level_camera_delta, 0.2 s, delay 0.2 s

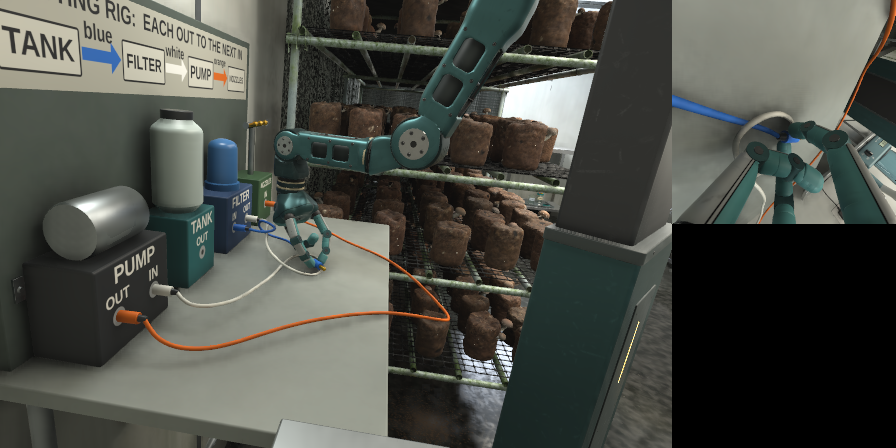R -19 317 794, 42 78 -47, 52 -63 -58, 23, tips 0 30 106, 13 7 153, -13 7 153. Base. Camera 333, 3 28 96, 100 -9 0

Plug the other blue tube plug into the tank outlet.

R500501500500500500485t500499500i479488490m521488490 B500500500
